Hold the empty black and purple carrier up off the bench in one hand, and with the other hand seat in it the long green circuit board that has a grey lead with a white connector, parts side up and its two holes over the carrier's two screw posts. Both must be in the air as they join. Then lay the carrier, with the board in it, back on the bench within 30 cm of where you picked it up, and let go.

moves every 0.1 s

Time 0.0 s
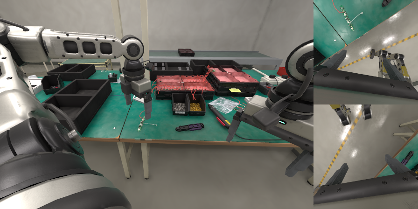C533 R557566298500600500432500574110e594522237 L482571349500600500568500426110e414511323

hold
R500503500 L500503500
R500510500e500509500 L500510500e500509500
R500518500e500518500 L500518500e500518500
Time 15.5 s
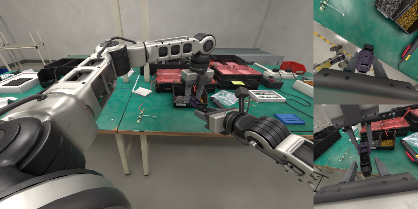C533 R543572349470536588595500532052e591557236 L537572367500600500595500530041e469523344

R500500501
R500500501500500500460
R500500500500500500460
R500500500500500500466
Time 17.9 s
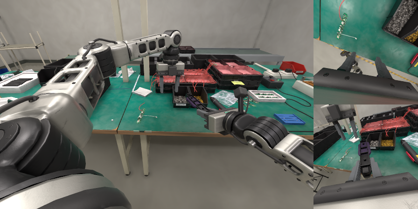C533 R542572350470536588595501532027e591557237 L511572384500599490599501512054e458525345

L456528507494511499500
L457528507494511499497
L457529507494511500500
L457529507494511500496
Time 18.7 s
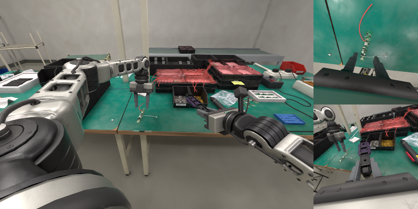C533 R542572350470536588595500532027e591557237 L479598390496597475599500483047e444535343

L496512500
hold
hold
hold
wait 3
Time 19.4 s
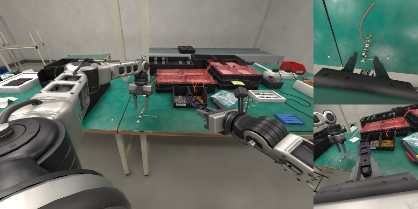C533 R542572350470536588595501532027e591557237 L479600390496597474599499483047e444536343

L501509506501500501488
L501517511e517503504
L501520508
L500516503
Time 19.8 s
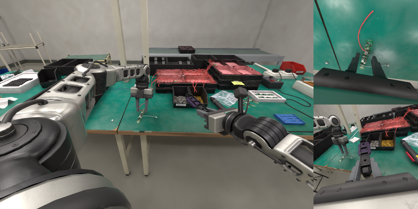C533 R542573350470536588595500532027e590557237 L479607393495597475599501483035e449538344

L500511500
L500506500
L500503500
hold
hold
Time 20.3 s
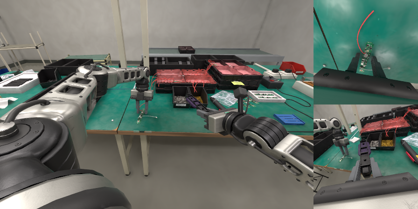C533 R542573350470536588595500532027e591557237 L479609393496597475599500483035e450540344

L500502500500500500465
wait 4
R500500500
hold
hold
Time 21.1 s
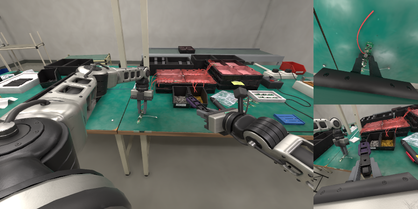C533 R542573350470536588595500532027e591557237 L479609393496597475599500483020e450540344

R494504500500498500500 L500486500
R489508500500497500500 L501470500
R486509499500496500500 L505459500500497500500
R486509499500496500500 L509457499500494500500
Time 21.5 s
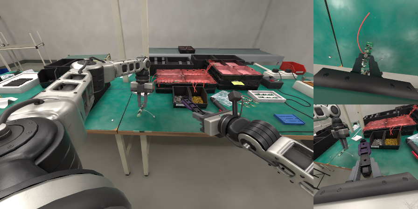C533 R538576350466536587593501536027e589558237 L481595393496597475599500486020e448536344

R486509500500496500500e497499504 L515455499499491500500
R486509499500497500500e497500504 L521453499499489500500
R487509499500497500500e496501503 L524451498500488501500e516480501
R487509499500496500500 L524452498500487501500e518478501
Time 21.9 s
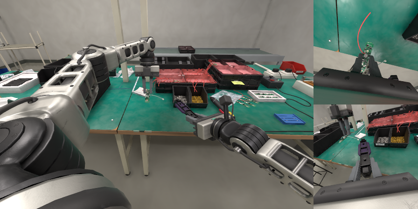C533 R532580349462536585591500541027e588558239 L490574392500597475600501503020e452528344

R487509499500496500500 L525455497500487500500
R488509499500497500500 L527461495500487500500
R492505500500498500500 L531470491500487500500
L536481487500487500500
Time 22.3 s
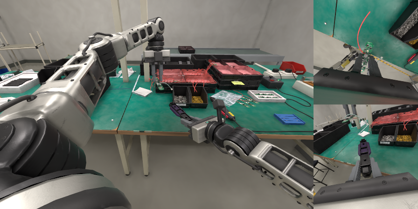C533 R528582349459536583590500544027e586559241 L502559389505597475597501523020e460521344

R500500500 L541493482500488500500
L544501478500488499500
L543508477500488499500e507501501
L540512477500490500500
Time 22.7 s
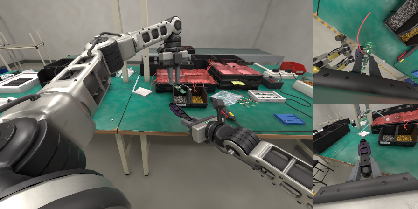C533 R528582349458537583590500544027e586559241 L521560380509597477592501540020e464521344

L533515478500493500500
L525519480500496499500
L518522482
L514521484
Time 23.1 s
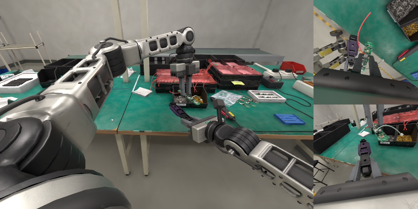C533 R528582349458537583590500544027e586559241 L531569371511597478590500544020e465524345

L509513490
hold
hold
hold
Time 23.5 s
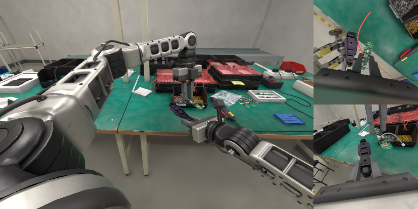C533 R528582349459537583590500544027e586559241 L533571369511597478590500544020e465526345

hold
hold
hold
hold
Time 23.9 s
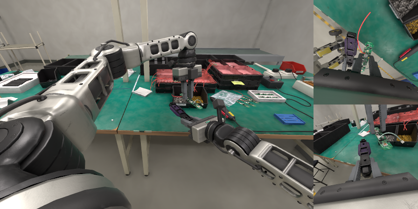C533 R528582349459537583590500544027e586559241 L533571369511597478590500544020e465526345

hold
hold
hold
hold
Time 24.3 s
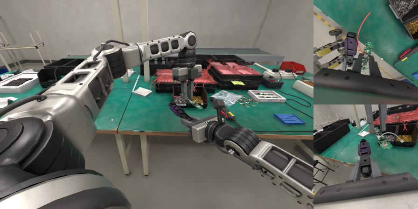C533 R528582349458537583590500544027e586559241 L533571369511597478590500544020e465526345

L490500495
L480500490
L477501489501499500500
L480503488
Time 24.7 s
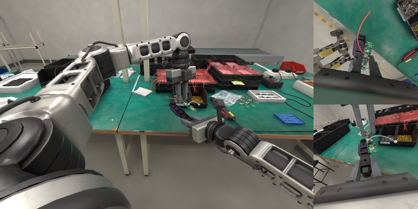C533 R528582349458537583590500544027e586559241 L525571366511597479589499545020e457526345

L485506489502500501500
L490509491502500502500
L496510493501500502500
L499509496e496500499
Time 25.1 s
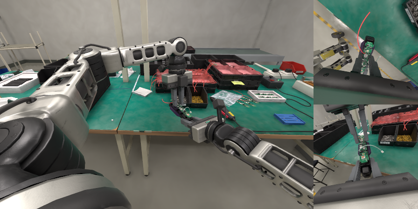C533 R528582349458537583590500544027e586559240 L522575362509598481589500545020e450528344

L500506498e497498499
hold
hold
hold
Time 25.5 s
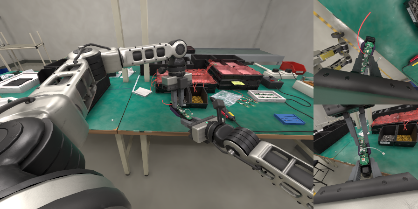C533 R528583349459537583590500544027e586559240 L521576362509598481589500545020e450527344

hold
hold
hold
hold
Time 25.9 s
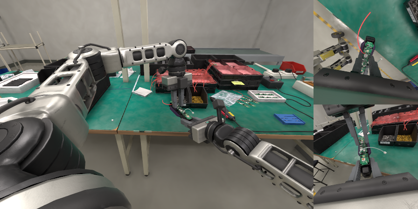C533 R528583349458537583590500544027e586559241 L522576362509598481589500545020e450527344

hold
L501501500500501500500
L501503500500501499500
L500504500
L499503500
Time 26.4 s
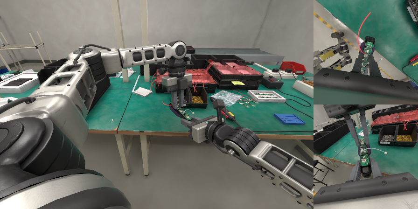C533 R528583349458537583590500544027e586559240 L522577362510598481590499544020e450528344

hold
hold
L501500500
hold
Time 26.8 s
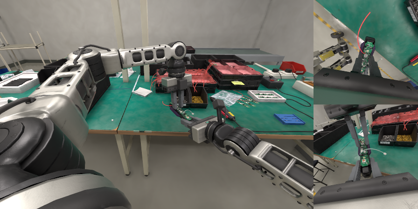C533 R528583349459537583590500544027e586559240 L522577362510598481590499544020e450528344

L501500500
L501500499
hold
L500500498
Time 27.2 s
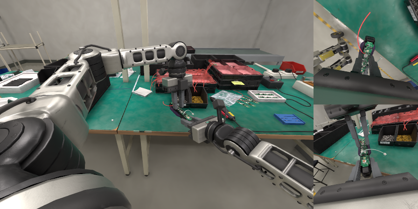C533 R528583349459537583590500544027e586559240 L522577361510598481590499544020e450528344

L500501498499500499500
L499502499498500499500
L500502499497500499500
L500502500
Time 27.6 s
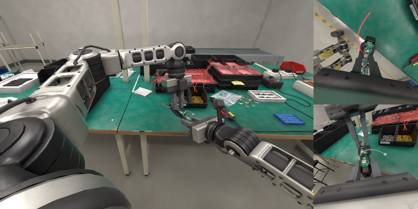C533 R528583349458537583590500544027e586559240 L522578361511597479590499544020e450528344

hold
L501501500
hold
hold
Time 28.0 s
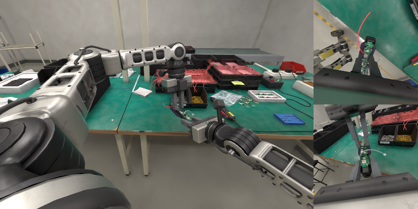C533 R528583349459537583590500544027e586559240 L522578361511597478590500544020e450529344

L500500501
hold
hold
L500501500
hold
